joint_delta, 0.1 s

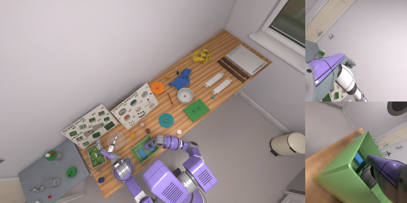R joints 40 25 -36 112 47 -73 -52, 440 -26 24, 37 -2 -93, 1 100 -2, 22, tips 18 21 124, 17 72 126, 6 45 63, -10 43 56. L joints 80 9 -11 126 -2 -100 98, 554 150 536, 84 -53 -12, -53 -84 -3, 96, tips 15 12 123, 21 -106 124, 4 -106 125, -13 -107 122. Torso joints 480. Base. Camera 202 -55 1471, 36 -17 -92, -61 -79 -9

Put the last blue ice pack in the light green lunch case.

R499500500499500502498501t501499500i501502500m500500500r500500500 L501500500500500500500500 B500500500
